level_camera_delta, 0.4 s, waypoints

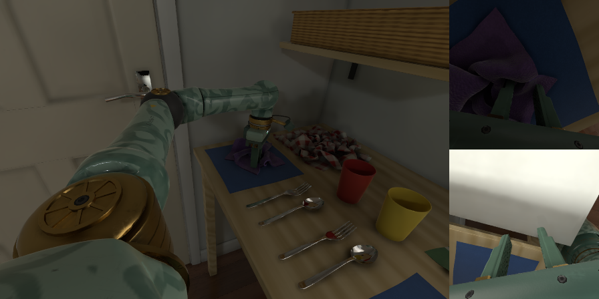R 361 284 -181, 0 100 -1, -63 -1 -78, 39. L 101 401 583, -4 100 -7, -40 -8 -91, 28. Base. Head 69 31. Camera 484, 0 52 85, 100 0 0

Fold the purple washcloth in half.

R500500500 L501503503500500500484 B500500500
